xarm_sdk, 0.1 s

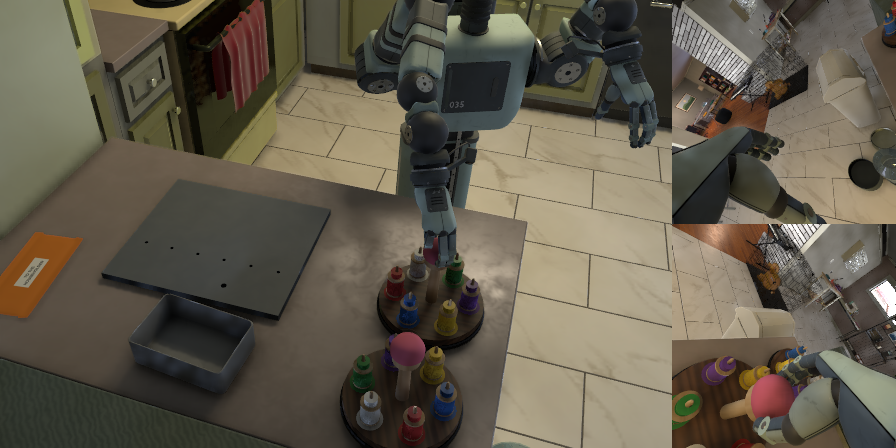R 601 -183 154, -2 0 -100, 100 7 -2, 45, tips 13 10 104, 20 69 105, 6 67 105, -8 36 47. L 446 168 280, 0 0 -100, -96 -29 0, 81, tips 13 10 103, 18 -89 104, 3 -89 105, -11 -90 102. Base. Camera 1383 -436 910, -75 7 -66, 9 100 0
right.set_servo_cartesian([601.3, -183.0, 154.1, -178.9, 0.2, 94.0])
right.set_gripper_position(475)
right.move_thumb(12.9, 10.3, 104.5)
right.move_index(19.8, 68.8, 105.2)
right.move_middle(5.5, 67.3, 105.2)
right.move_ring(-8.4, 35.5, 46.9)
left.set_servo_cartesian([446.4, 168.1, 280.2, 180.0, -0.2, -73.0])
left.set_gripper_position(850)
left.move_thumb(12.6, 10.3, 103.3)
left.move_index(17.7, -89.0, 104.3)
left.move_middle(3.4, -89.5, 105.3)
left.move_ring(-10.6, -90.1, 102.1)
base.move(0.0, 0.0, 0.0)

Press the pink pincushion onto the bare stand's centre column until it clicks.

right.set_servo_cartesian([601.5, -182.7, 152.4, -178.9, 0.2, 94.0])
right.set_gripper_position(313)
right.move_thumb(13.9, 36.3, 99.5)
right.move_index(18.8, 56.8, 104.2)
right.move_middle(4.5, 54.3, 102.2)
right.move_ring(-8.4, 35.1, 47.2)
left.set_servo_cartesian([446.2, 168.2, 280.3, 180.0, -0.2, -73.0])
base.move(0.1, 0.0, 0.0)
